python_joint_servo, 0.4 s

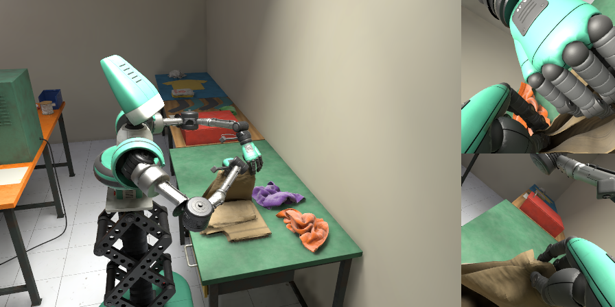R joints 61 49 -62 110 109 -52 -48, 422 -9 1012, 4 37 -93, -1 93 37, 0, tips 20 57 119, 20 76 125, 4 47 126, -13 57 122, -28 59 109. L joints 84 28 -75 86 91 -62 -41, 540 -19 1026, 24 2 -97, -1 100 2, 0, tips 15 -37 124, 22 -50 126, 8 -50 126, -13 -47 122, -27 -49 109. Torso joints 296. Base. Camera 71 -1448 1841, 22 87 -43, 97 -24 1
right.servo_j([1.072, 0.858, -1.083, 1.913, 1.907, -0.903, -0.841])
right.gripper.move(0.000)
right.move_thumb(0.020, 0.057, 0.119)
right.move_index(0.020, 0.076, 0.125)
right.move_middle(0.004, 0.047, 0.126)
right.move_ring(-0.013, 0.057, 0.122)
right.move_little(-0.028, 0.059, 0.109)
left.servo_j([1.463, 0.491, -1.318, 1.494, 1.588, -1.082, -0.708])
left.gripper.move(0.000)
left.move_thumb(0.015, -0.037, 0.124)
left.move_index(0.022, -0.050, 0.126)
left.move_middle(0.008, -0.050, 0.126)
left.move_ring(-0.013, -0.047, 0.122)
left.move_little(-0.027, -0.049, 0.109)
torso.move(0.296)
base.move(0.000, 0.000, 0.000)

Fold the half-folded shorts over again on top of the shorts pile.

right.servo_j([0.919, 0.950, -0.998, 1.870, 2.078, -0.925, -1.084])
right.move_thumb(0.018, 0.066, 0.114)
right.move_index(0.020, 0.068, 0.124)
right.move_middle(0.005, 0.040, 0.122)
right.move_ring(-0.013, 0.058, 0.122)
right.move_little(-0.028, 0.060, 0.109)
left.servo_j([1.463, 0.379, -1.401, 1.461, 1.461, -0.996, -0.615])
left.move_thumb(0.020, -0.073, 0.106)
left.move_index(0.018, -0.029, 0.115)
left.move_middle(0.005, -0.039, 0.120)
left.move_ring(-0.013, -0.048, 0.122)
